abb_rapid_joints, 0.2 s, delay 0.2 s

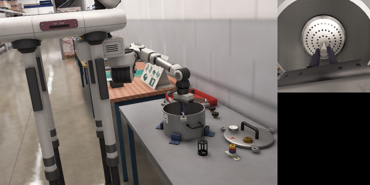R joints -67 99 105 138 95 73 -89, 560 5 104, 0 0 -100, -33 94 0, 25. Torso joints 686. Base. Camera -26 -1242 660, 25 92 -29, 95 -29 -9
MoveAbsJ [-67.2,99.0,105.0,137.6,94.8,73.3,-89.2], vmax, fine, tool0;
g_MoveTo 24.9;
Set_torso [686.0];
Set_base [0.0,0.0,0.0];

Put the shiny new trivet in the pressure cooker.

g_MoveTo 41.9;
Set_base [-0.1,0.0,0.0];
